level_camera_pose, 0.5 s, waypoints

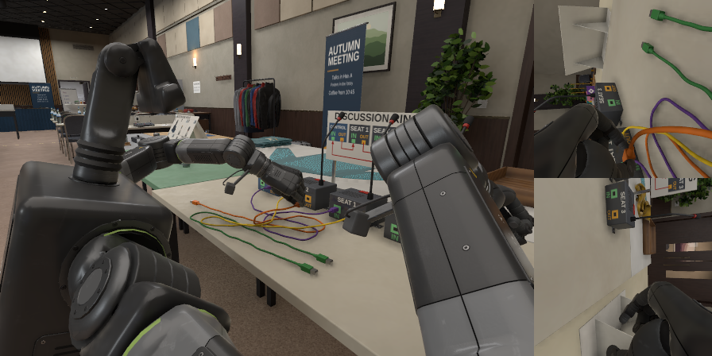R 299 202 330, 61 74 -29, 43 0 90, 18, tips 15 24 124, 15 71 126, 6 43 74, -10 40 66, -21 39 60. L 88 281 830, 48 72 49, -73 2 69, 3, tips 15 -34 124, 16 -59 125, 7 -45 62, -10 -44 56, -22 -42 51. Base. Camera 365, 0 24 97, 100 0 0
R575551333561574471543500590018t500500500i500500500m500500500r500500500l500500500 L522570458548572549427502569003t500500500i500500500m500500500r500500500l500500500 B500500500

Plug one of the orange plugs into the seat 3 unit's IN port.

R575551332561574471543500590018t500499500l499501499 L545572435553572544435502576000t504479492i503519492m500500501l501501501
